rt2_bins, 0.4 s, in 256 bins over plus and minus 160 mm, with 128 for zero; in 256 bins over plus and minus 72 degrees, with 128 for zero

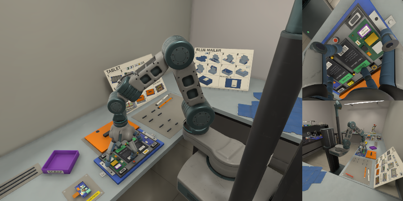R 408 257 858, 0 0 -100, 99 14 0, 76, tips 0 -48 157, 97 0 156, 0 47 158, -97 0 156. Base. Camera -138 514 1473, 68 -52 -52, -63 -78 -4

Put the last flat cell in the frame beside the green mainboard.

0 128 128 128 128 128 128 123 128 120 129 144 128 118 128 139 130 112 128 117 128 128 128
